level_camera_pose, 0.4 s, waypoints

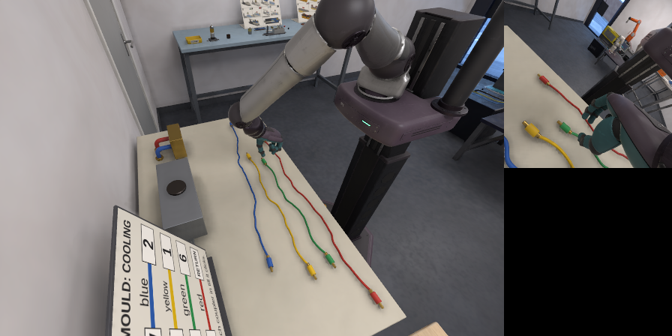R 55 572 666, 0 100 1, 86 -1 52, 25, tips 15 27 124, 24 67 125, 6 66 125, -10 40 66, -21 39 60. Base. Camera 648, -1 70 71, 100 1 0
R514643416500600501586499552025t500500500i500500500m500500500r500500500l500500500 B500500500

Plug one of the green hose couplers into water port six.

R511659419500600500592500540025r500500499
